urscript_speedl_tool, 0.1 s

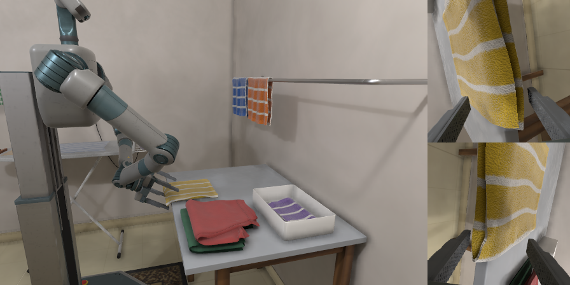R -211 580 1188, 85 49 20, 48 -87 12, 92. L -248 595 1360, 84 50 22, -48 87 -12, 94. Base. Camera 1392, 0 24 97, 100 0 0

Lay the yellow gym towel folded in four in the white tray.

speedl(in_tool([0.003, 0.004, -0.021, 0.08, -0.03, 0.09]), a=5) # right
rq_move(84) # right
speedl(in_tool([-0.001, -0.017, -0.027, 0.00, -0.05, -0.04]), a=5) # left
rq_move(78) # left
set_base([0.000, 0.000, 0.00])
